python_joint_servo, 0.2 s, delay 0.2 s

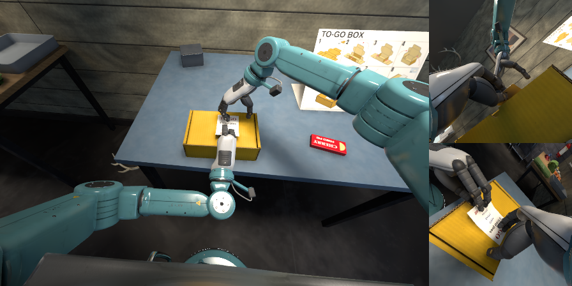R joints 89 13 -84 56 100 -71 -51, 577 -46 902, 0 -20 -98, 0 98 -20, 55, tips 15 11 124, 21 81 125, 4 82 125. L joints 44 12 -90 98 -65 -89 94, 497 -14 899, 90 1 -44, -44 -1 -90, 0, tips 15 -41 123, 21 -52 124, 4 -53 125. Torso joints 279. Base. Head 4 54. Camera 152 5 1324, 59 4 -81, 7 -100 0
right.servo_j([1.553, 0.220, -1.472, 0.975, 1.741, -1.234, -0.883])
right.gripper.move(0.055)
right.move_thumb(0.015, 0.011, 0.124)
right.move_index(0.021, 0.081, 0.125)
right.move_middle(0.004, 0.082, 0.125)
left.servo_j([0.773, 0.207, -1.578, 1.703, -1.141, -1.557, 1.645])
left.gripper.move(0.000)
left.move_thumb(0.015, -0.041, 0.123)
left.move_index(0.021, -0.052, 0.124)
left.move_middle(0.004, -0.053, 0.125)
torso.move(0.279)
base.move(0.000, 0.000, 0.000)
head.move(0.070, 0.942)

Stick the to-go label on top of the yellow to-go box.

right.servo_j([1.549, 0.215, -1.478, 0.966, 1.738, -1.233, -0.893])
right.gripper.move(0.056)
right.move_thumb(0.015, 0.012, 0.124)
right.move_index(0.021, 0.082, 0.125)
right.move_middle(0.005, 0.083, 0.125)
left.servo_j([0.773, 0.208, -1.578, 1.704, -1.140, -1.557, 1.644])
left.move_thumb(0.014, -0.050, 0.120)
left.move_index(0.021, -0.046, 0.122)
left.move_middle(0.005, -0.050, 0.123)
head.move(0.072, 0.942)
